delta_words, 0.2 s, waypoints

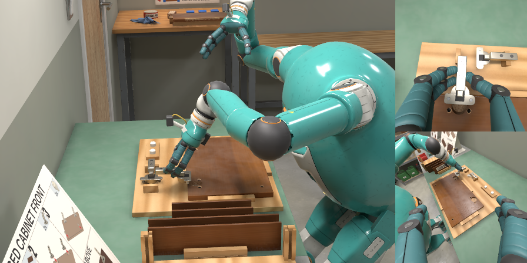R 74 493 1973, -28 61 -74, -89 13 44, 126, tips 0 -75 146, 12 74 147, -12 74 147. L -87 708 1586, -53 85 -2, -4 0 100, 12, tips 0 15 144, 12 -14 146, -12 -14 146. Base. Camera 1585, -1 36 93, 100 3 0

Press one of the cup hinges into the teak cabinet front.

R right 0 L right 0 close 12t500483492i500514494m500513495 B500500500
